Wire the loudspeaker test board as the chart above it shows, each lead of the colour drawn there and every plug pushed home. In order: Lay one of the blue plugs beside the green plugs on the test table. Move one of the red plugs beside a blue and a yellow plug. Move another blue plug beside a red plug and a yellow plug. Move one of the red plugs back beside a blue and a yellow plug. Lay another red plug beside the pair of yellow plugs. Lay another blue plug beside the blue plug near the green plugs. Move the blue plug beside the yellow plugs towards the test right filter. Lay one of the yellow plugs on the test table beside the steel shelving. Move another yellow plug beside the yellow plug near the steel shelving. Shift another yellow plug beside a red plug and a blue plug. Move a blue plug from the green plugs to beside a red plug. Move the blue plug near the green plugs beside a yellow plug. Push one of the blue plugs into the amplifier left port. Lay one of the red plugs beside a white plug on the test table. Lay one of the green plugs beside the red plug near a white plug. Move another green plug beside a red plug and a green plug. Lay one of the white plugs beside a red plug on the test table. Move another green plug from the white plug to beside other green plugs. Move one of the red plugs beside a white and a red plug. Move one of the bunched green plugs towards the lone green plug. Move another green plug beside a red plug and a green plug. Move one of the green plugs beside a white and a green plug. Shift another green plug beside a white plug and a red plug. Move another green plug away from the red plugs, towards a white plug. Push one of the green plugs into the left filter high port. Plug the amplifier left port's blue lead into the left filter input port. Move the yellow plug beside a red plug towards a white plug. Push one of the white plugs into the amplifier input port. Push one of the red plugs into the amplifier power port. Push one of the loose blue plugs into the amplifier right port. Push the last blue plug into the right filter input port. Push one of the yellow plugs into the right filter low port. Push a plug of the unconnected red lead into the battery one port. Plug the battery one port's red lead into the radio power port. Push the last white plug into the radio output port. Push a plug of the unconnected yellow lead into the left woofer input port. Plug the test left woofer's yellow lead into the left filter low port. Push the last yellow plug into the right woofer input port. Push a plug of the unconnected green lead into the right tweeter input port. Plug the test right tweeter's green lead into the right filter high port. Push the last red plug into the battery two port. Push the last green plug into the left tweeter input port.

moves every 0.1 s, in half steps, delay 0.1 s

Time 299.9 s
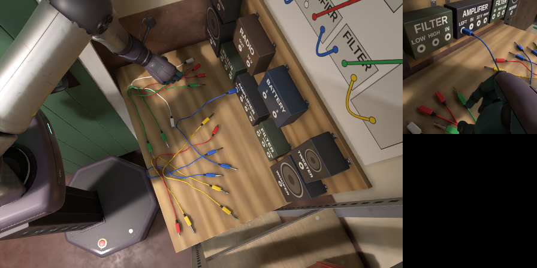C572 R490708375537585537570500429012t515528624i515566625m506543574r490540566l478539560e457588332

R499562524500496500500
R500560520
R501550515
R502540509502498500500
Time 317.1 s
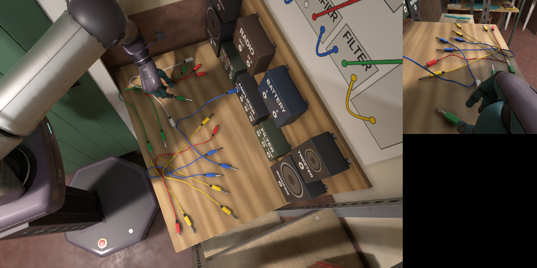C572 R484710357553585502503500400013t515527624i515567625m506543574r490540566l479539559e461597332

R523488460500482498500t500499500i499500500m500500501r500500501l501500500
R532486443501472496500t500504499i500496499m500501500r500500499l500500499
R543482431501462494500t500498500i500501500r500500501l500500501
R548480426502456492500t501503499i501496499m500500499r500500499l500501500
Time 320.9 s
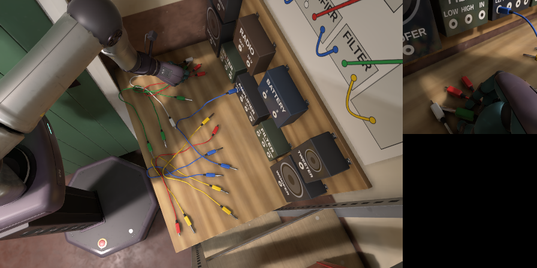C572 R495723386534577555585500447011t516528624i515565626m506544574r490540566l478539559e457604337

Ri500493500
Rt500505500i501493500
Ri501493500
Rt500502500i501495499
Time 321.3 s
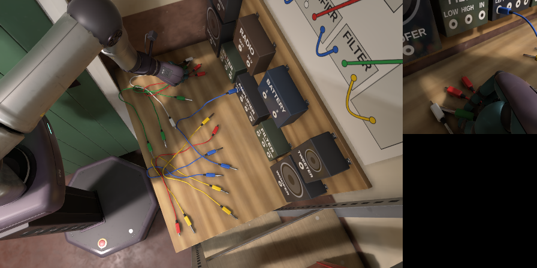C572 R495722386534577554585500447003t516533625i516558627m506544574r490540566l478539559e457604337

Rt500508497i502490496m500500499r500500499
Rt501516494i503483492m500500497r500500497l501500498
Rt501522491i504478490
Rm500500497r500500497l501500497
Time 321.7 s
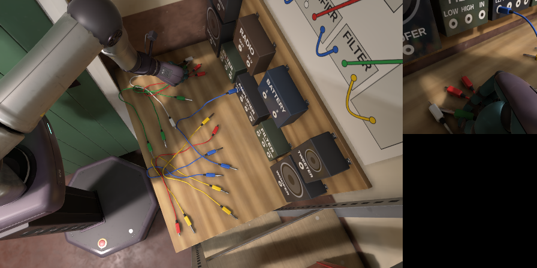C572 R495723386534577555585500447001t516533624i516556625m506544572r490540564l479539558e457604337

R499496496m500500497r500500497
R499490496t501518493i504481492m500500497r500500497l501500498
R499476496t500516495i503483494m500500497r500500497l500500498
R497458493t500510497i502489496m500500497r500500497l500500498
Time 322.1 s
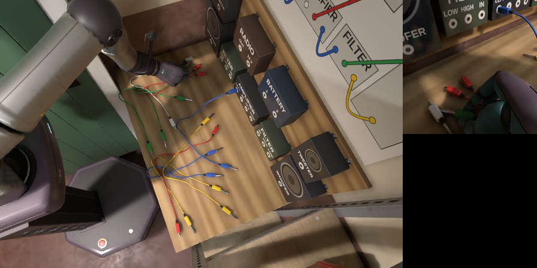C572 R495722386534577554585500447001t516534624i517556626m506544569r490540561l479539555e457604337

R496446491t501509498i501490497m500500497l500500498
R494446489m500500497r500501497l500501498
R496458491m500500497l500501498
R497474493
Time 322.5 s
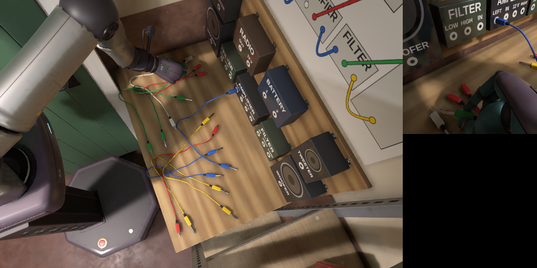C572 R494715385534577554585500447002t515533624i516556626m507544565r490540558l479540553e457598336

R497488495
Rm500501499r500501499l500501499
hold
hold
R498488502t502510497r499502499
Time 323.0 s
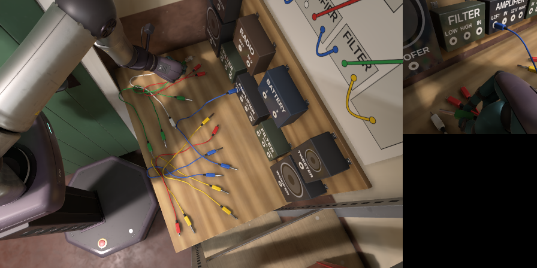C572 R494713385534577554585500447002t515533624i516556626m507545563r490541556l478541551e457595335

R499476504500502500500
R498454512
R499434516500504500500
R502418521500504500500
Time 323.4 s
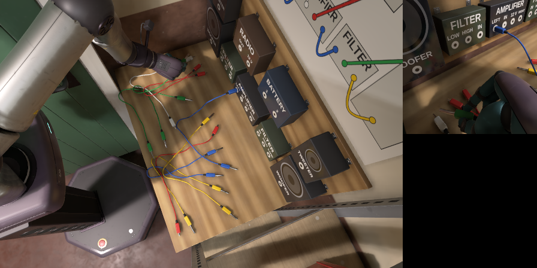C572 R494709386534577554584500446002t516533624i516556626m507545563r490543556l478542551e456593335

R506410522500504500500
R514406521500504500500
R520406521502504500500
R525408519502504500500
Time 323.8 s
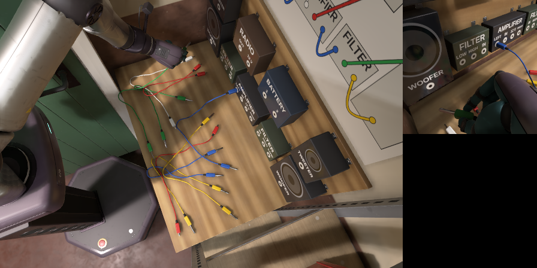C572 R495696390536577553583500445002t516533624i516556626m507545563r490543556l478542551e455583332

R527414516500504500500
R524430511
R519448508500502500500
R509470504
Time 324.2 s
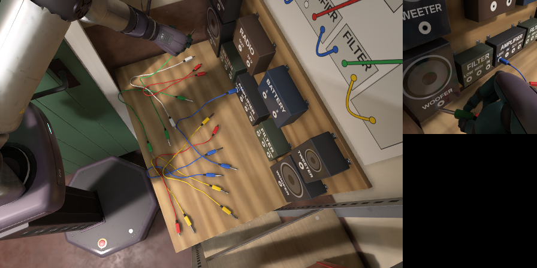C572 R499683392536577553582500443002t516533624i516556626m507545563r490543556l478542551e454575327

hold
R500492498
hold
hold
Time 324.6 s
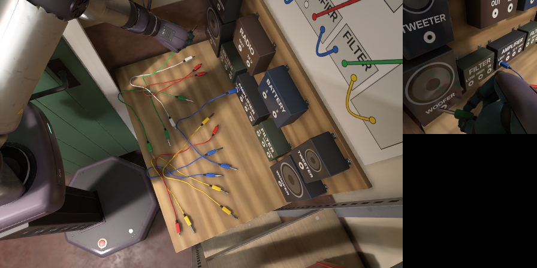C572 R500680393537577553582500443002t516533624i516556626m507545563r490543556l478542551e453573326

R498498498
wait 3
R498500489500504500500
R498502479500510500500
R497504463500518500500
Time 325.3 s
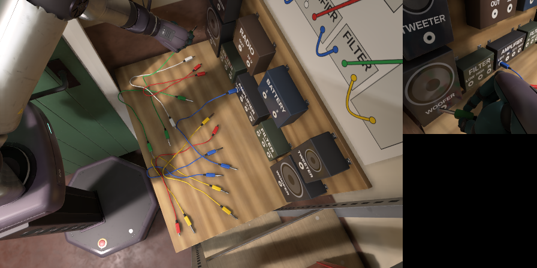C572 R500680393537577552581500442002t516533624i516556626m507545563r490543556l478542551e453573326

R499508447500528500500
R504510429500538500500
R511512418500544500500t503510497
R522514415500548500500
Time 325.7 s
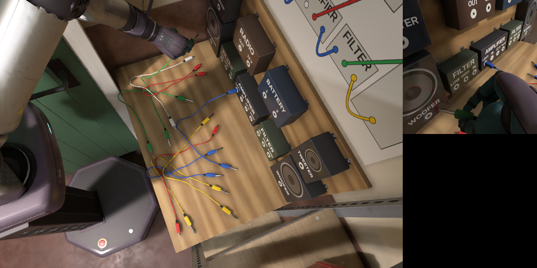C572 R501682385544577546572500431002t516533624i516556626m507545563r490543556l478542551e454573326

R532516417498550502500
R544520425498550502500
R550526437500546502500
R552536454500538500500
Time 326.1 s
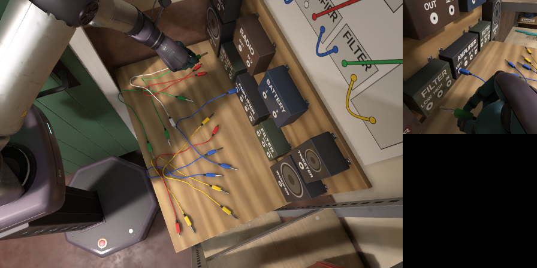C572 R506685372554577533551500414002t517533624i516557626m507545563r490543556l478542551e456576325

R552544468500530500500
R544550485
R536550495500510500500
R524542501t500510497
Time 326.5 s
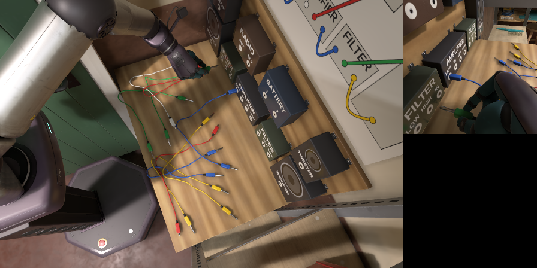C572 R514692367559577524537500407002t517533624i516557626m507545563r490543556l478542551e460583326

R516530501
hold
hold
hold
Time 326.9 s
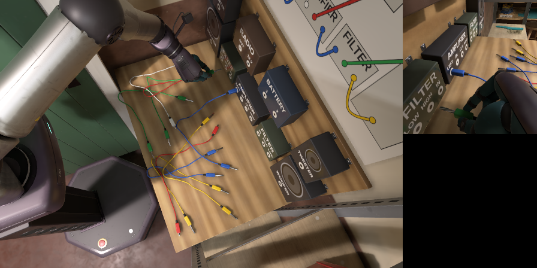C572 R517697367559577523536500407002t517533624i516557626m507545563r490543556l478542551e462589328

R498500498
hold
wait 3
R506498499500498500500
R512498502500496500500
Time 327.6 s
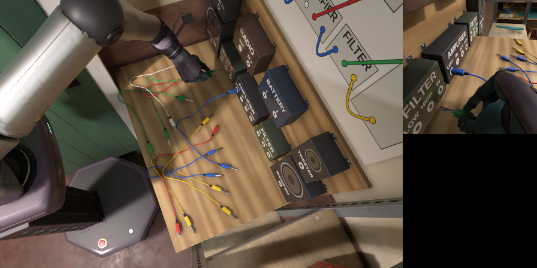C572 R517697368559577523536500407002t517533624i516557626m507545563r490543556l478542551e462590328

R520498504500494500500
R523498507500494502500
R523496507
R521496506
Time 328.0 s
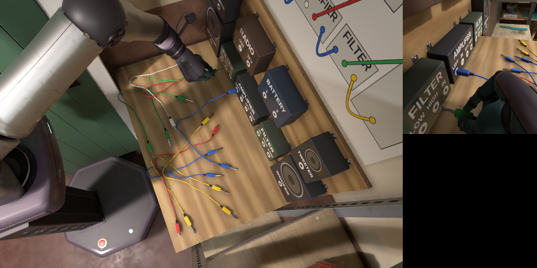C572 R520697369558578525539500408002t517533624i516557626m507545563r490543556l478542551e463590328

R518498504
R512498502
R508498500
hold
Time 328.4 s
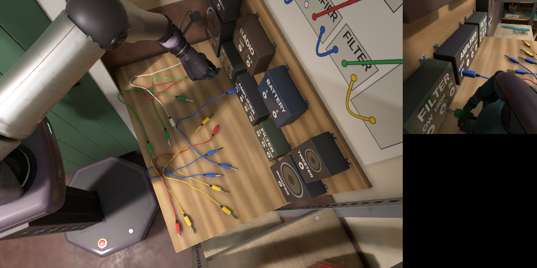C572 R523697370557578525539500408002t517533624i516557626m507545563r490543556l478542551e464591327

hold
hold
hold
R502498498500494498500t500511496i502487495
R506498501500490500500t501516495i503483493
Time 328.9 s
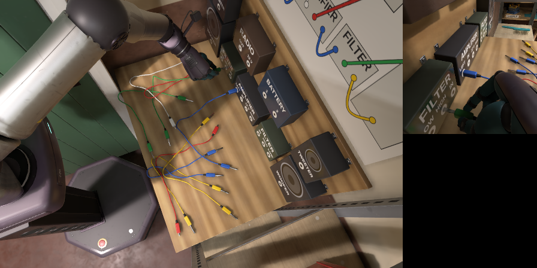C572 R523697370557578525539500408002t517533624i516557626m507545563r490543556l478542551e464592327

R511498504500488500500t501517494i503482492
R517498508502488500500t501518494i503482493
R518496512t501520493i503481492
R520496514t502524491i504477490
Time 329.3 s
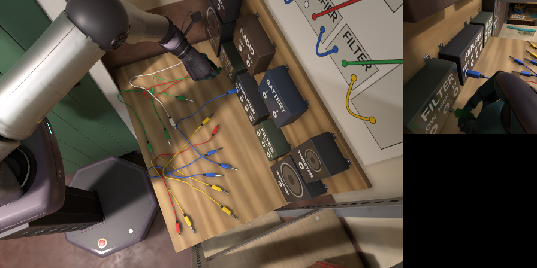C572 R524697370556578528544500410002t516533624i516556626m507545563r490543556l478542551e464591327

R519496518t502526489i504472486
R521496519t503529487i504469484
R523496519t505532485i507466481
R527496520t506535483i508463478
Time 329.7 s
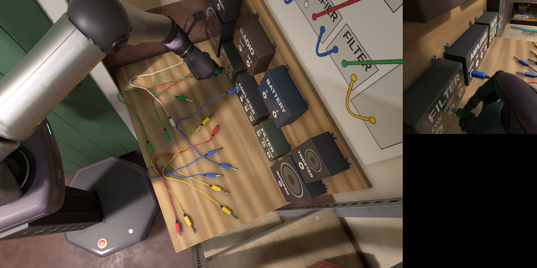C572 R526697372555578528545500411001t515535624i516557626m507545563r490543556l478542551e465592326

R525496519
R521496517t507533483
Rt508533483
R512496513502496498500t506533483
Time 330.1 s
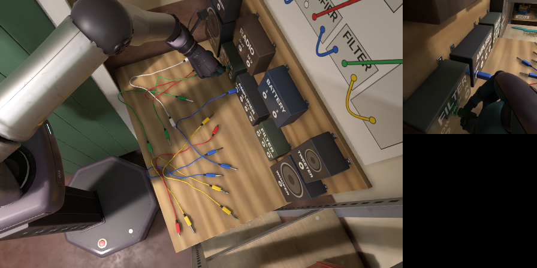C572 R529697373555578528545500411000t513537623i516558626m507545563r490543556l478542551e465594327

hold
hold
hold
R505498505
R500498498t505525489i506469485
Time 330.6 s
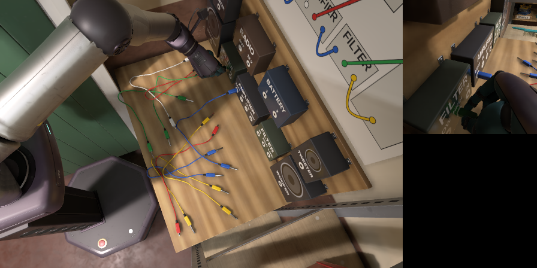C572 R529697373555578528545500411000t512537623i516559626m507545563r490543556l478542551e465594327

Rt502509497i502489496
R500498498t500499500i500501500
Rt500497500i500503500
Rt500495500i500504500
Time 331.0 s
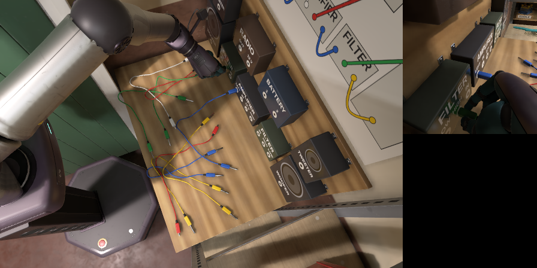C572 R529697373555578529546500411002t513536623i515561627m507545563r490543556l478542551e465593326

R498498498500500500500t501492501i499506499m500498503r500498504l500499504
Rt501495501m500498505r500499504l500499503
Rt502497501i500502499m500499507r500498507l501498506
Ri500499499l501499503
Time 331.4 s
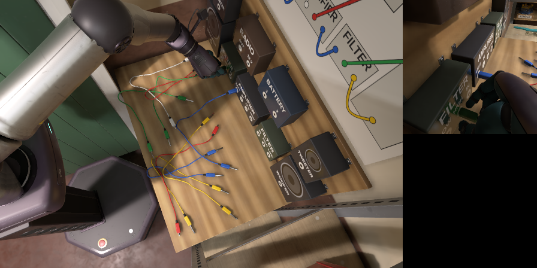C572 R529697373555578529546500411011t513529624i515567626m507543567r490541559l478541554e465593326

R495492495i500498500r500500504l500500503
R489486492m500500502r500500502l500500502
R476474487m500500502r500500502
R461462480m500500502
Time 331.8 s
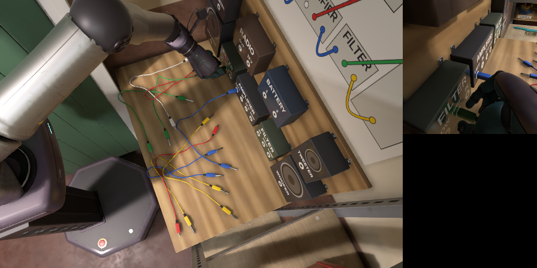C572 R528696373555578529546500411011t515528624i515566626m507543571r490541564l478540558e465592326

R441454467m499500502r500500502l501500501
R426450454500502500500t500499500i500501500m499500502
R424456435500508500500m500501502
R432466414500516500500
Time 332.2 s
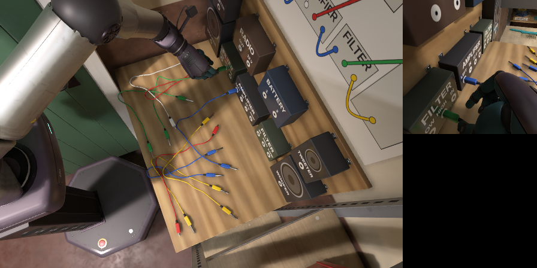C572 R520689368556578529546501411011t515528624i515566626m506543573r490541566l479539559e463584324

R457476391500524500500
R479486373500532500500i500499500
R501492359500538500500
R510496353500540498500
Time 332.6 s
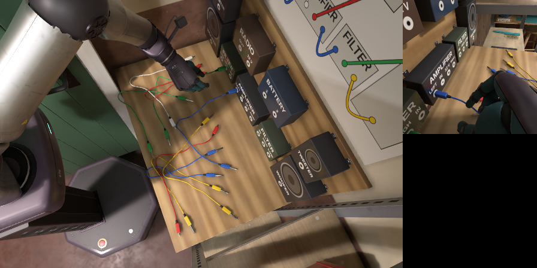C572 R513686352559578522535501406012t515528624i515566626m507544574r490541566l479539559e461575319

R515498350500542498500
R514502352500542498500
R515514356500542500500
R514532364498542500500
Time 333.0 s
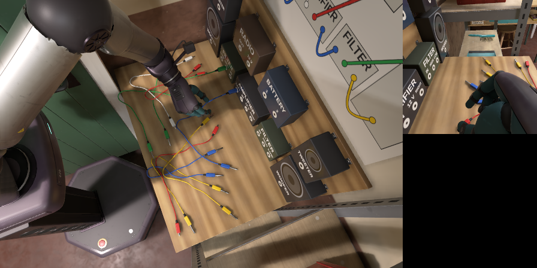C572 R516686328563577509513501401012t515528624i515566626m507544574r490541566l479539559e464571312

R513556376498542500500
R513576388498542500500
R512586402500538500500
R509586418500534498500
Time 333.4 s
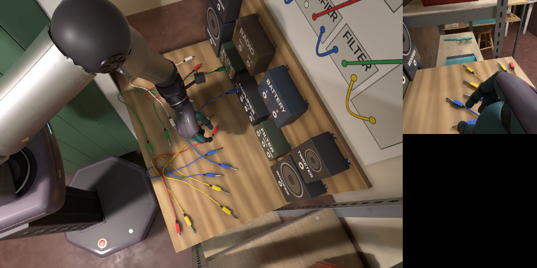C572 R518694309564577494491500400012t515528624i515566626m507544574r490541566l479539559e470575307

R505572438500526498500e531564498
R503554456500520498500e520548500
R501530474
hold
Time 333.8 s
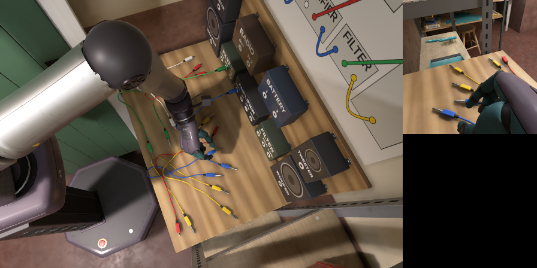C572 R519705299563576485477500403012t515528624i515566626m507544574r490541566l479539559e476586306

R499504494
hold
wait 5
R496500497
hold
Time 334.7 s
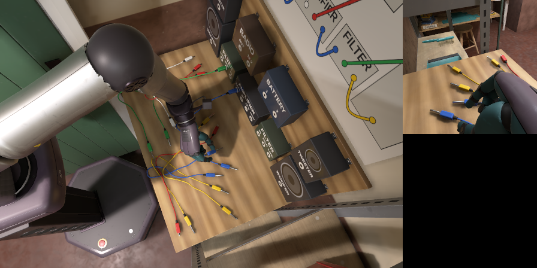C572 R519707298563576484475500403012t515528624i515566626m507544574r490541566l479539559e476588306

hold
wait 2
R505504495
R514512491
R528524481
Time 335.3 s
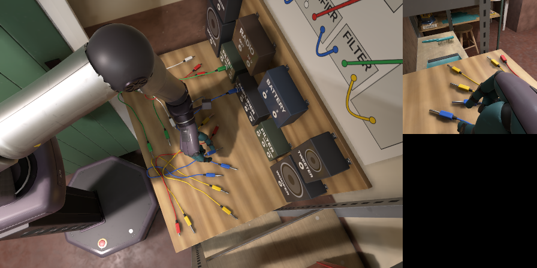C572 R519707298563576484475500403012t515528624i515566626m507544574r490541566l479539559e476588306

R540536474500502500500
R550546467
R552550468
R543550472
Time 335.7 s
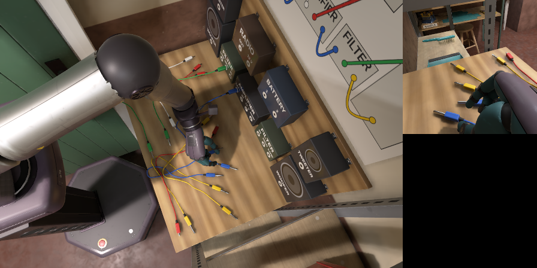C572 R525712295563576484475500403012t515528624i515566626m507544574r490541566l479539559e479593305

R533546480
R519540488
R509534494
R503524496
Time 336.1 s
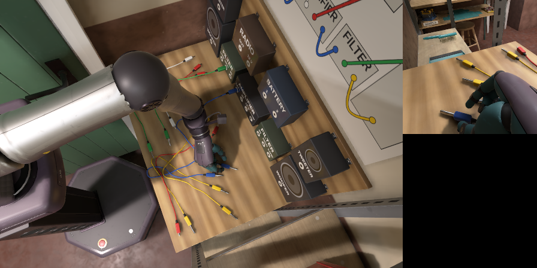C572 R531719292562576483474500403012t515528624i515566626m507544574r490541566l479539559e482601303

R500516498
hold
hold
hold
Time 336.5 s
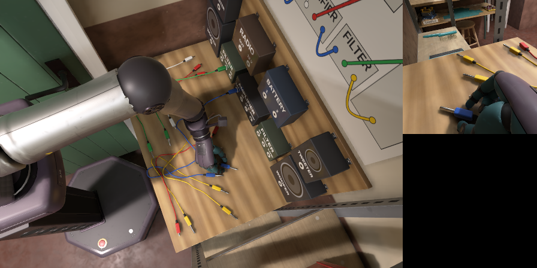C572 R531722291563576484474500403012t515528624i515566626m507544574r490541566l479539559e482604303

Rt500505500i501494500
hold
Ri501493500
R498502498t499505500i500493500
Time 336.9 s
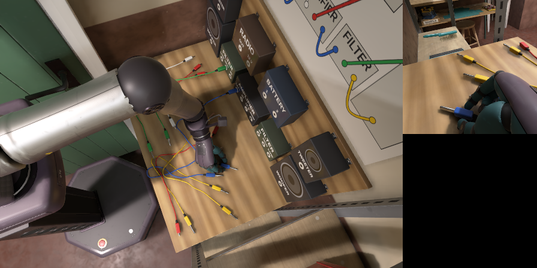C572 R531723291563576484474500403006t516531625i516561626m507544574r490541566l479539559e482604303

Rt499505500i500494500
Rt499505500i500494500
Rt500508497i502491496m500500499r500500499
Rt501516494i503483493m500500497r500500497l500500497
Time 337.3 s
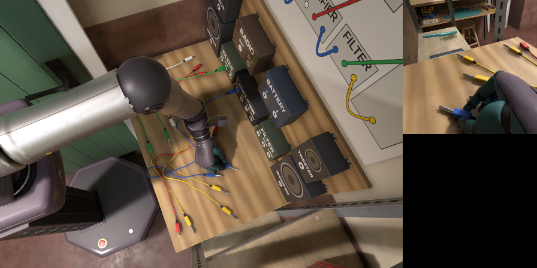C572 R531722291563576484474500403003t516533625i516557627m507544574r490541566l479539559e482604303

Rt501522491i504477489
Ri504479490m500500497r500500497l501500497
R498496498t501522492i504478491m500500497r500500497l501501498
R498492498i504479491m500500497l501501498
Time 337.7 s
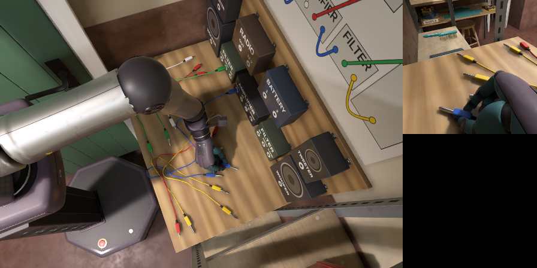C572 R532723291563576484474500403001t516533624i516555625m507544571r490540563l479540556e482604303

R496478497t501522492m500500497r500500497l500500498
R492458498t501516495i503484494m500500497l500500498
R490448500t501510497i502490496m500500497r500501497l500500498
R487446501m500500497l500501498
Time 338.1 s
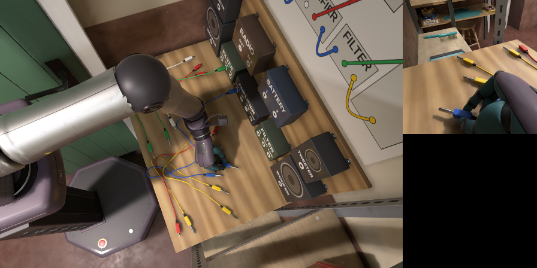C572 R531719291562576484475500403001t516533624i516556626m507544567r490540560l479540554e482602303

R489458502m500500497r500501497l500501498
Rm500500497r500501498
hold
R498496498
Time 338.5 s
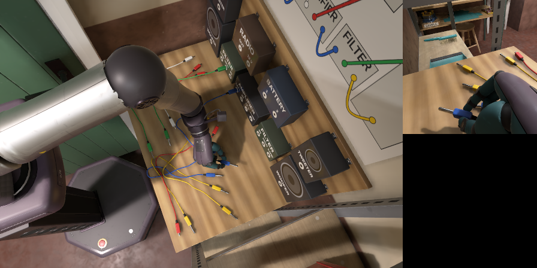C572 R530713292562576484475500403002t516534624i516557626m507544563r490542557l478541551e480595302

Rm500501499r500501499
hold
hold
hold
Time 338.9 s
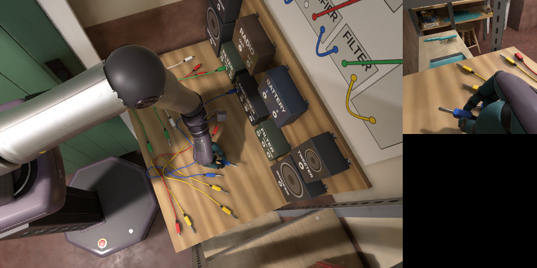C572 R530713292562576484474500403002t516534624i516557626m507545562r490543556l478541551e480595302

R497488504500498500500
R496474511500494500500
R493450525500488500500
R490428537500482500500
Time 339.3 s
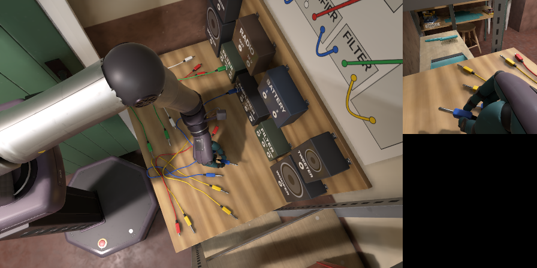C572 R529711293563576485476500403002t516534624i516557626m507545562r490543556l478541551e480593302

R486406550500476500500
R484392560500472500500
R481392572500470500500
R477402581500470498500
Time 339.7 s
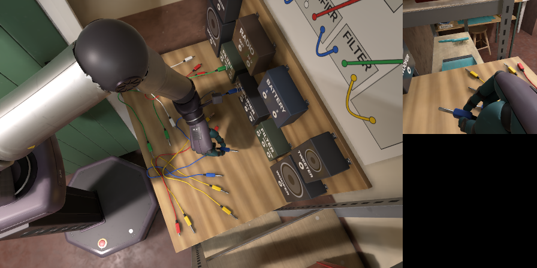C572 R528697301564577493489500401002t516534624i516557626m507545562r490543556l478541551e475582303

R474424595500468498500
R469446608500468498500
R465468619500468500500
R463486629500468500500
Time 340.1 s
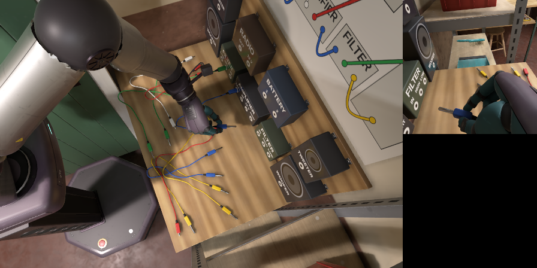C572 R524685317565576504506500400002t516534624i516557626m507545562r490543556l478541551e468571305

R464496634500468498500
R466504636500468498500
R472512633500468498500
R480520625500470498500
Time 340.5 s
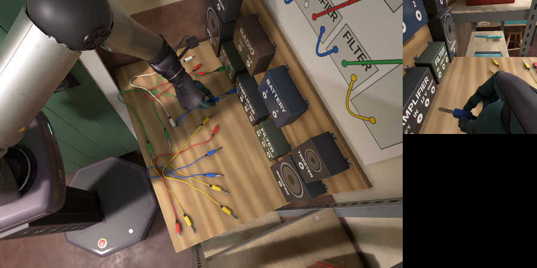C572 R518685338564576515522500403002t516534624i516557626m507545562r490543556l478541551e464572313

R493532605500476498500
R503542582502482500500
R513548556502488500500
R517548534t502512497i501488496
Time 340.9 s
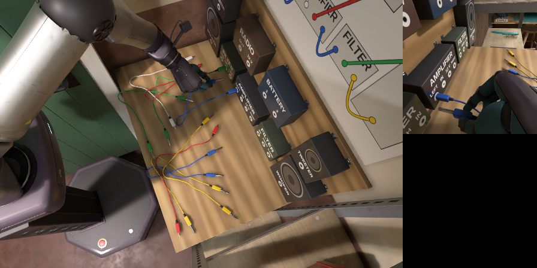C572 R517690355561576522534500406002t516534624i516557626m507545562r490543556l478541551e462579321

R517542518
R512530509t502511497i501489497
R506518501t502510497i502489496
hold
